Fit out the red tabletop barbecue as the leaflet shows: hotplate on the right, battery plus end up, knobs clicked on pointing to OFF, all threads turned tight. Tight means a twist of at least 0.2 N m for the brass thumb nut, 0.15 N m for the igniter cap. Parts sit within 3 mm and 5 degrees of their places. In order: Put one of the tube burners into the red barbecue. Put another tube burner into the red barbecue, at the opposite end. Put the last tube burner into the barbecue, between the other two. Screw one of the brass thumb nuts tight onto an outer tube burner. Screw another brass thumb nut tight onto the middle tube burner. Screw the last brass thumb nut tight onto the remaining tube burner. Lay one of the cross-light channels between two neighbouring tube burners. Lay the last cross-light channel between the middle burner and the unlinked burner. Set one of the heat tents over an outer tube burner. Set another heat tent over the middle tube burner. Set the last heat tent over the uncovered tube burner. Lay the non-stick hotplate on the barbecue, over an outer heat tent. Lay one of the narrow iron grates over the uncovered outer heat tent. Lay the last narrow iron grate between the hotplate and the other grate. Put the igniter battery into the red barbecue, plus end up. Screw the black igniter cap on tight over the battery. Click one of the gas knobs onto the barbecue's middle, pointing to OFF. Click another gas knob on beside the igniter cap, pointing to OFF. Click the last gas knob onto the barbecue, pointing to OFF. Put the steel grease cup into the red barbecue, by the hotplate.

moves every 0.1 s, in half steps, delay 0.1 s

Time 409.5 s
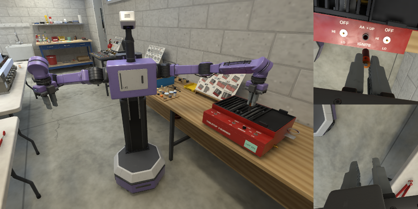C527 R359599444500600500462500407024e324584509 L633605457500600499553499415013e581570521

L500532500
L501566498
L501590498
L500598500
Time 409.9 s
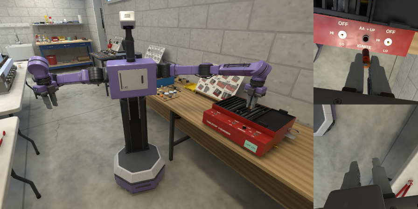C527 R359599444500600500462500407024e324584509 L633612457500600500553499415013e582572522

L500586500
L500562500
L500538500
L500516500
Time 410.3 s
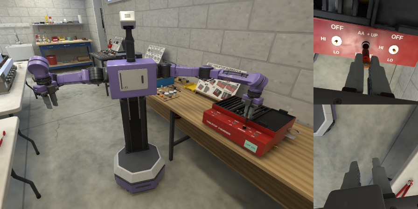C527 R359598444500600500462500407024e324584509 L633626457500600499553499415013e583577525

L500506500
hold
hold
hold
L499510498
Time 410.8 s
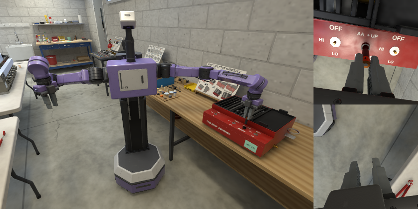C527 R359598444500600500462500407024e324584509 L633628457500600499553499415013e584578525

L497522497
L499532498500498500500
L500534500
L500528500
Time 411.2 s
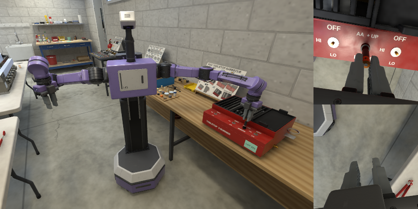C527 R359598444500600500462500407024e324584509 L632631456500600499554499416013e584579525

L500520500
L500510500
L500506500
hold
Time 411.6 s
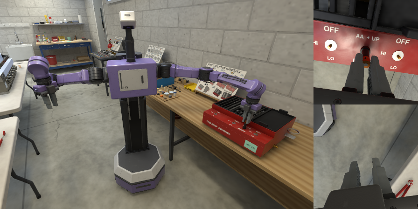C527 R359598444500600500462500407024e324584509 L633635456500600499554499416013e584580525

hold
hold
L500510500e498510501
L500520500e499512502
L500532500e498520499
